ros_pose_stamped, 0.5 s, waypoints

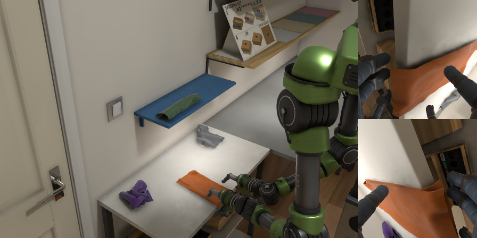R 430 -36 -1, 68 -2 -73, -70 26 -66, 78, tips 0 -48 145, 12 47 147, -12 47 147. L 425 73 4, 65 -23 -73, 75 6 65, 71, tips 0 45 145, 12 -43 147, -12 -44 147. Camera -189 1071 1093, 55 -67 -50, -76 -64 1
right_pose: {position: {x: 0.4298, y: -0.0360, z: -0.0014}, orientation: {x: -0.564, y: 0.741, z: -0.231, w: 0.283}}
right_gripper: {position: 0.0778}
right_thumb: {thumb_x: 0.0000, thumb_y: -0.0481, thumb_z: 0.1452}
right_index: {index_x: 0.0115, index_y: 0.0468, index_z: 0.1466}
right_middle: {middle_x: -0.0115, middle_y: 0.0469, middle_z: 0.1465}
left_pose: {position: {x: 0.4253, y: 0.0734, z: 0.0038}, orientation: {x: 0.665, y: 0.649, z: 0.162, w: 0.333}}
left_gripper: {position: 0.0714}
left_thumb: {thumb_x: 0.0000, thumb_y: 0.0450, thumb_z: 0.1455}
left_index: {index_x: 0.0115, index_y: -0.0434, index_z: 0.1467}
left_middle: {middle_x: -0.0115, middle_y: -0.0437, middle_z: 0.1466}

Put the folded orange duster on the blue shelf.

right_pose: {position: {x: 0.4256, y: -0.0341, z: 0.0069}, orientation: {x: -0.563, y: 0.741, z: -0.231, w: 0.283}}
right_gripper: {position: 0.0686}
right_thumb: {thumb_x: 0.0000, thumb_y: -0.0410, thumb_z: 0.1452}
right_index: {index_x: 0.0115, index_y: 0.0415, index_z: 0.1466}
right_middle: {middle_x: -0.0115, middle_y: 0.0416, middle_z: 0.1465}
left_pose: {position: {x: 0.4226, y: 0.0729, z: 0.0116}, orientation: {x: 0.664, y: 0.649, z: 0.162, w: 0.333}}
left_gripper: {position: 0.0634}
left_thumb: {thumb_x: 0.0000, thumb_y: 0.0378, thumb_z: 0.1455}
left_index: {index_x: 0.0115, index_y: -0.0379, index_z: 0.1467}
left_middle: {middle_x: -0.0115, middle_y: -0.0382, middle_z: 0.1466}
